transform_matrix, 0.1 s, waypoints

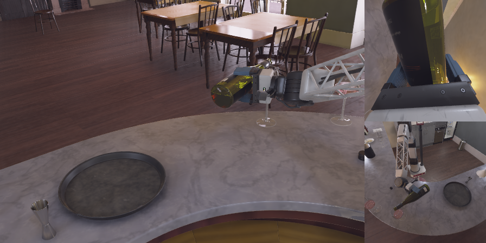R 893 -154 1288, 82 58 -2, -3 8 100, 79. Camera 76 517 1709, 78 -43 -46, -51 -86 -6
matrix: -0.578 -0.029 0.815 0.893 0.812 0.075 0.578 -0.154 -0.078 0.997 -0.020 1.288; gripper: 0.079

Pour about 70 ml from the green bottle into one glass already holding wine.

matrix: -0.578 -0.028 0.815 0.893 0.813 0.058 0.579 -0.154 -0.064 0.998 -0.011 1.295; gripper: 0.069
